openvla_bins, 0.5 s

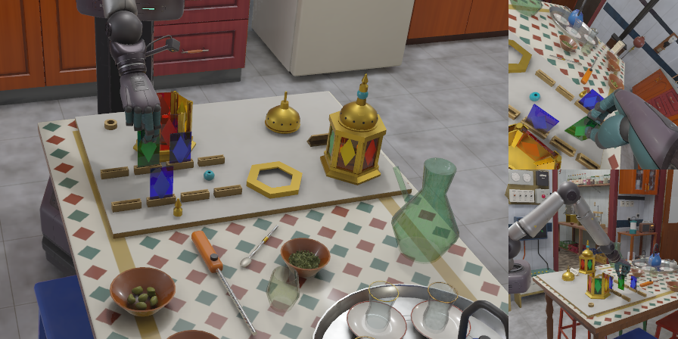R -229 -73 1733, -4 88 47, 40 45 -80, 0, tips 15 39 124, 23 52 125, 6 52 125, -10 40 59, -21 40 53. Camera 1039, 8 -83 -55

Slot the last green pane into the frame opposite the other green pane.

129 125 126 128 125 126 1 128 128 128 128 128 128 128 128 128 128 129 126 128 129 127
